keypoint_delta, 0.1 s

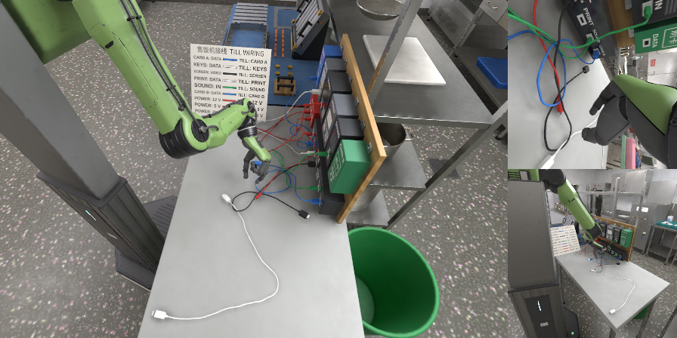R 11 706 503, -31 77 -56, 91 5 -42, 15, tips 15 26 124, 15 68 126, 7 43 74, -10 40 66. Base. Camera 1628, 2 79 61, 100 -2 0

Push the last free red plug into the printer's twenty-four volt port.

R521520494497505512483501507t500500500i499500499m499500500r500500500 B500500500
